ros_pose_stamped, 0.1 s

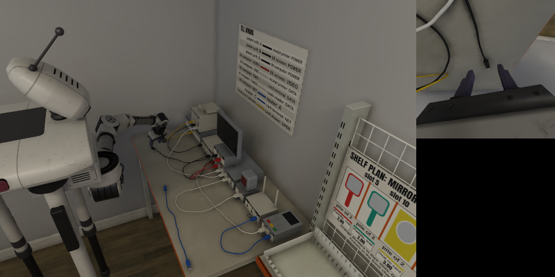R 557 618 860, -15 39 -91, -93 -37 0, 52. Base. Camera 280 -862 1850, 33 77 -55, 92 -39 0
pose: {position: {x: 0.5566, y: 0.6175, z: 0.8601}, orientation: {x: -0.809, y: 0.548, z: 0.177, w: 0.122}}
gripper: {position: 0.0518}
base: {forward: 0.0000, left: 0.0000, turn_left: 0.000}

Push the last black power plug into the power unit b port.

pose: {position: {x: 0.5534, y: 0.6223, z: 0.8571}, orientation: {x: -0.816, y: 0.536, z: 0.180, w: 0.120}}
base: {forward: 0.0001, left: 0.0000, turn_left: 0.000}
